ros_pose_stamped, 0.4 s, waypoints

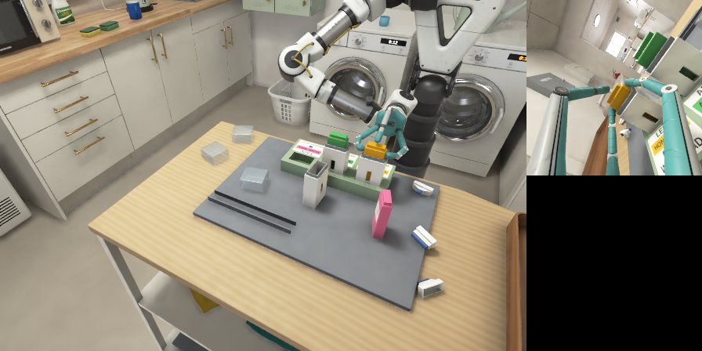R 545 -23 154, 99 8 9, 9 2 -100, 43, tips 0 -16 196, 30 13 199, -32 13 199. Base. Camera 1221 122 601, -63 -45 -64, -56 83 -3
pose: {position: {x: 0.5449, y: -0.0234, z: 0.1536}, orientation: {x: -0.493, y: 0.462, z: -0.498, w: 0.544}}
gripper: {position: 0.0427}
thumb: {thumb_x: 0.0000, thumb_y: -0.0163, thumb_z: 0.1956}
index: {index_x: 0.0303, index_y: 0.0126, index_z: 0.1991}
middle: {middle_x: -0.0317, middle_y: 0.0125, middle_z: 0.1992}
base: {forward: 0.0000, left: 0.0000, turn_left: 0.000}

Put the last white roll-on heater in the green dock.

pose: {position: {x: 0.5452, y: -0.0234, z: 0.1587}, orientation: {x: -0.493, y: 0.462, z: -0.498, w: 0.544}}
gripper: {position: 0.0718}
thumb: {thumb_x: 0.0000, thumb_y: -0.0400, thumb_z: 0.1990}
index: {index_x: 0.0379, index_y: 0.0206, index_z: 0.1991}
middle: {middle_x: -0.0381, middle_y: 0.0216, middle_z: 0.1992}
